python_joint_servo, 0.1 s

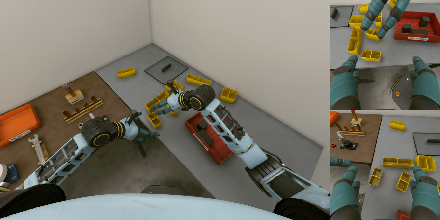R joints 24 18 -40 110 34 -69 86, 501 25 190, 44 56 -70, 79 -62 0, 112, tips 19 -66 131, 19 66 131, -19 66 131, -19 -66 131. L joints -15 41 -19 137 38 -57 82, 387 105 150, 48 -53 -70, -74 -67 0, 112, tips 19 66 131, 19 -66 131, -19 -66 131, -19 66 131. Torso joints 844. Base. Head 3 56. Camera 126 6 672, 56 3 -83, 5 -100 0
right.servo_j([0.419, 0.313, -0.690, 1.920, 0.601, -1.209, 1.508])
right.gripper.move(0.112)
right.move_thumb(0.019, -0.066, 0.131)
right.move_index(0.019, 0.066, 0.131)
right.move_middle(-0.019, 0.066, 0.131)
right.move_ring(-0.019, -0.066, 0.131)
left.servo_j([-0.258, 0.721, -0.327, 2.387, 0.662, -0.999, 1.436])
left.gripper.move(0.112)
left.move_thumb(0.019, 0.066, 0.131)
left.move_index(0.019, -0.066, 0.131)
left.move_middle(-0.019, -0.066, 0.131)
left.move_ring(-0.019, 0.066, 0.131)
torso.move(0.844)
base.move(0.000, 0.000, 0.000)
head.move(0.052, 0.970)

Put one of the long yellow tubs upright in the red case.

right.servo_j([0.417, 0.315, -0.690, 1.924, 0.600, -1.210, 1.510])
left.servo_j([-0.261, 0.721, -0.327, 2.390, 0.659, -0.998, 1.437])
base.move(0.039, 0.007, -0.037)
head.move(0.051, 0.969)
